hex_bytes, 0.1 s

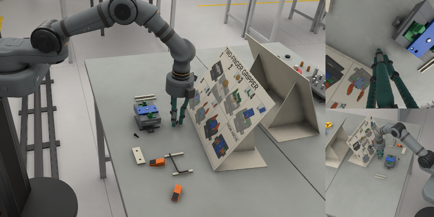R 94 758 1006, 0 100 0, -100 0 -7, 22. Base. Camera 777, 3 57 82, 100 -6 0

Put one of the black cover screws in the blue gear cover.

8057FD809800800800D4A800800800
